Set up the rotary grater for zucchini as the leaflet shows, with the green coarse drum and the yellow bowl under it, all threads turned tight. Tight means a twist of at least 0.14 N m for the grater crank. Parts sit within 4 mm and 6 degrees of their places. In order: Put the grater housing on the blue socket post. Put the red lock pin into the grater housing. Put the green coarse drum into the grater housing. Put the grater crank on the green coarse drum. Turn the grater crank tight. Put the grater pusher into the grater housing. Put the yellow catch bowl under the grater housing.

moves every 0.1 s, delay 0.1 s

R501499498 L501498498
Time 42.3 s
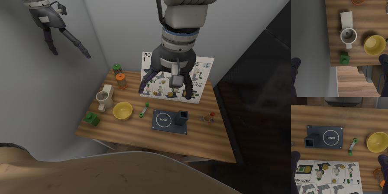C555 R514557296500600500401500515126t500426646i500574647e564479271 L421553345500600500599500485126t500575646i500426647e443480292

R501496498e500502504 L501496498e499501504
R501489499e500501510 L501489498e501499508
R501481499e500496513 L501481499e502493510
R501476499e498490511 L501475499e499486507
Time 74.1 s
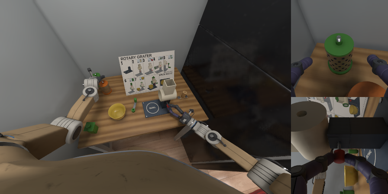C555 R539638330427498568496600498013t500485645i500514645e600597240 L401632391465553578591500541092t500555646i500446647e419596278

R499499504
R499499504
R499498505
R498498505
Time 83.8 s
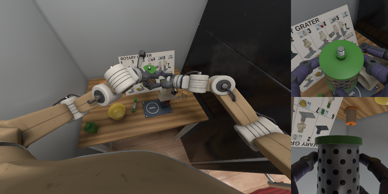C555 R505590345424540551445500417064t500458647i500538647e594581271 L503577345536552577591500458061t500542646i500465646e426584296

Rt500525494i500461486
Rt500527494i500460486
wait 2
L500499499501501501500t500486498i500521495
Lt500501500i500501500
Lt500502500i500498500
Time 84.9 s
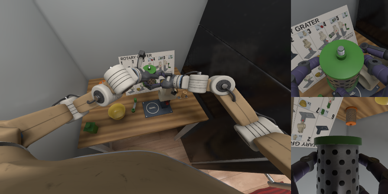C555 R505590345424540551445500417060t500459646i500535646e593581271 L503577345537551578590500457071t500547646i500460646e426584295

R499499498499501501500 L496492489t500501500i500494500
R496503496491508507500 L493489483
R492508493483516513500 L491484481500499500500
R491511492479520517500 L492475494502497501500
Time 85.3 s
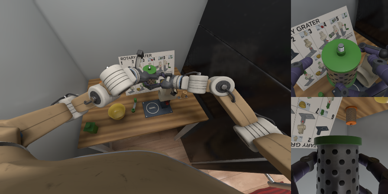C555 R505591344424540552441494419060t500459646i500535646e593583270 L501574341537551578590500457091t500554646i500447647e425583296

R491513492479521518500 L494468512504495502500
R493516493479521520500 L499468532505494503500
R496518494479520521500 L501475545506494503500
R498520495480519523500 L493491551506496503500
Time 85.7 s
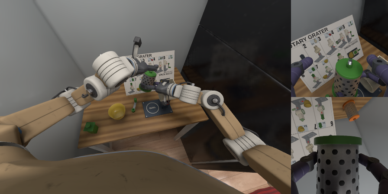C555 R502597342431539561428454448060t500459646i500535646e585593261 L499562346531548582593504463090t500554646i500447647e429577302

R499522495481518524500 L483508549505498502500
R498524494482517525500e476518465 L474524542503500501500
R498524493483517526500 L469535533502502501500
R498527491484517527500 L468543525502503501500
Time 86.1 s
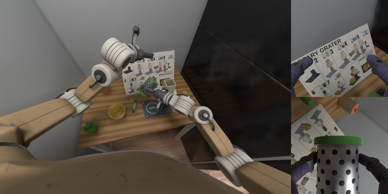C555 R501609340436533569445417490060t500459646i500535646e573603243 L491567368527545585594509466090t500554646i500447647e430586293

R498527490486516528500 L469548517501504501500e515538449
R498526489487515528500 L471552507499505500500e520530450
R497525489488513526500 L474557498498506500500
R498514493493508516500 L480556488498507500500
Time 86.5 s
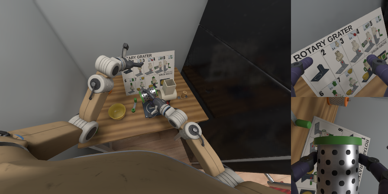C555 R500619337440525576480403516060t500459646i500535646e566605232 L480585375531546583591510460090t500554646i500447647e436598277

L484555481497508500500
R500499499 L489553475496509500500
L493550470496509500500
L495549466495509499500
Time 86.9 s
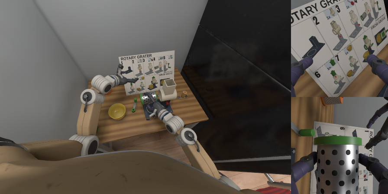C555 R500623336442522579495403523060t500459646i500535646e562606228 L473612366542550576585507448090t500554646i500447647e436604259

L497546466495509499500
L497547466495510499500
L497544467496509500500
L497537472497508500500
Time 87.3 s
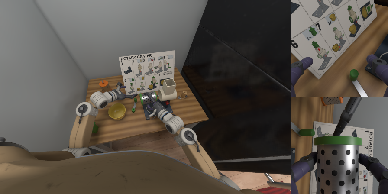C555 R500623336442522579495403523060t500459646i500535646e562606228 L472630354551554567579503438090t500554646i500447647e432606251

L499528478497506499500
L500516487
L500505495
hold
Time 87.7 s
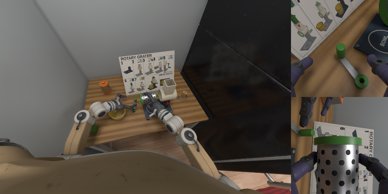C555 R500623336442522579495403523060t500459646i500535646e562606228 L472643345557556561573500432090t500554646i500447647e428606246

hold
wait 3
L501498500
hold
L501498499
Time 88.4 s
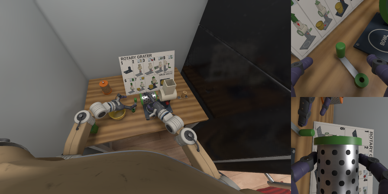C555 R500623336442522579495403523060t500459646i500535646e562606228 L472643345557556561573500432090t500554646i500447647e428606246

hold
hold
R502498499500501501500
R503497499500502502500
R504496500500502503500
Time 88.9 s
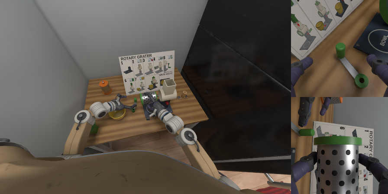C555 R500623336443521579496403523060t500459646i500535646e562606228 L472643345557556561573500432090t500554646i500447647e428606246

R505496500
R506498500
R506499500
R506498500500500500500
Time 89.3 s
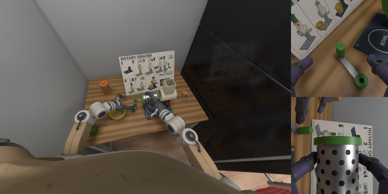C555 R502622336444520580498403523060t500459646i500535646e562606228 L472643345557556561573500432090t500554646i500447647e428606246

R506498500
R506498500
R506498500
R506498500
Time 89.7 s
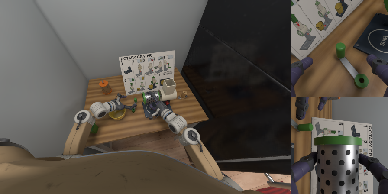C555 R505622337443520580498403523060t500459646i500535646e564606228 L472643345557556561573500432090t500554646i500447647e428606246

R506498500
R505498500
R506499500
R506499500
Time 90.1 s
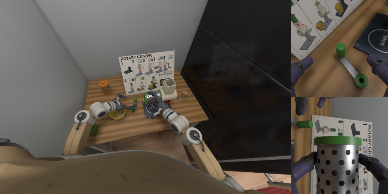C555 R507622337443520580498403523060t500459646i500535646e565606228 L472643345557556561573500432090t500554646i500447647e428606246

R506499500
R506498501
R506498501
R505498500
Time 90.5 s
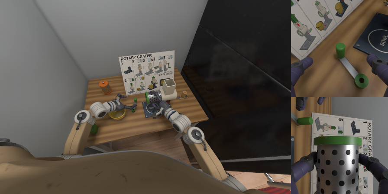C555 R510622338444520580498403523060t500459646i500535646e567606229 L472643345557556561573500432090t500554646i500447647e428606246

R505499499
R506499499
R506499500
R506498501
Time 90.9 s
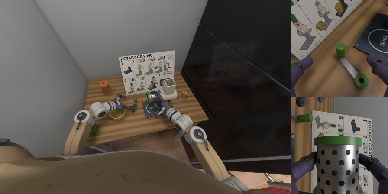C555 R512622338443520580498403523060t500459646i500535646e569606229 L472643345557556561573500432090t500554646i500447647e428606246

R506498500
R506498500
R505498500
R505498500
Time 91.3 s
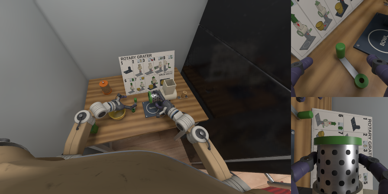C555 R514622339444520580498403523060t500459646i500535646e570606229 L472643345557556561573500432090t500554646i500447647e428606246

R505499500
R506499500
R506498500
R506498500
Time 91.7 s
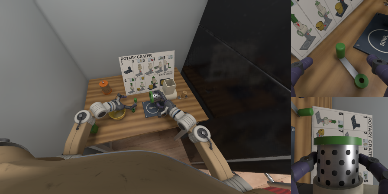C555 R516622339443520580498403524060t500459646i500535646e572606229 L472643345557556561573500432090t500554646i500447647e428606246

R505498501
R505498501
R506498500
R505499499
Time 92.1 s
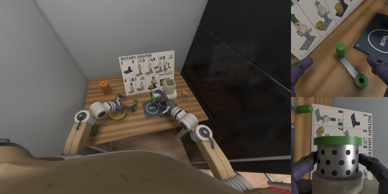C555 R518622340444520580498403523060t500459646i500535646e573606230 L472643345557556561573500432090t500554646i500447647e428606246

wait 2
R500498499
hold
Rt500514498i500479495 L504502502500501501500t500485500i500512500
R500498499499500501500t500499500i500499500 L511509508
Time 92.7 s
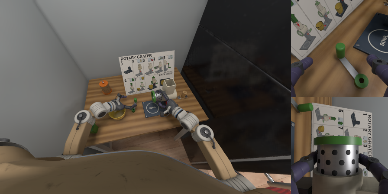C555 R519622340443520580498403523060t500459646i500535646e574606230 L472643345557556561573500432090t500554646i500447647e428606246

Rt500498500i500502500 L515513513i500512500
R500499499500500500500t500497500i500504500 L515513514t500497500i500512500
R500499499501500499500t500491500i500513500 L512510511t500499500i500505500
Rt500487500i500517500 L510507508t500497500i500505500
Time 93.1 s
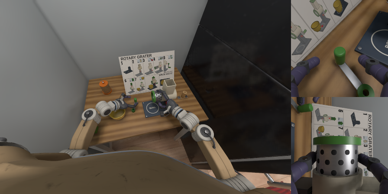C555 R519622340443521580499403524067t500455646i500538647e574606230 L478649350557556560572500431061t500540646i500462647e431606253

R501498496t500491500i500513500 L505503504t500496500i500504500
R502497491t500499500i500506500 L502501501t500495500
R503495484 Li500506499
R504494477 Lt500489498i500516497
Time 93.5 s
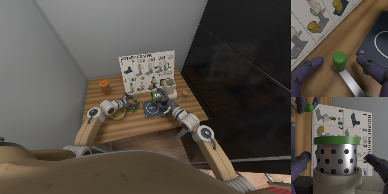C555 R519622339444521580498403524091t500445646i500552647e574606228 L479651352557556560572500431053t500536646i500466647e432605254

R506493472 L500498499t500499500i500499500
R507492469 Li500496501
R505493474
R503496487
